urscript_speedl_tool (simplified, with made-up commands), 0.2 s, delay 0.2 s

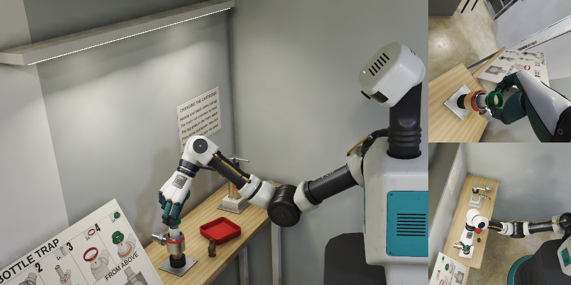R -175 768 1311, -30 95 12, -39 0 -92, 32, tips 15 23 124, 24 70 125, 6 71 125, -10 43 56, -22 42 51. Base. Camera 1743, -3 38 93, 100 7 0

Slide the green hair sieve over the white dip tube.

speedl(in_tool([0.000, 0.000, 0.000, 0.00, 0.00, 0.00]), a=5)
rq_move(209)
set_thumb([0.000, 0.000, 0.000])
set_index([0.000, 0.000, 0.000])
set_middle([0.000, 0.000, 0.000])
set_ring([0.000, 0.000, 0.000])
set_little([0.000, 0.000, 0.000])
set_base([0.000, 0.000, 0.00])
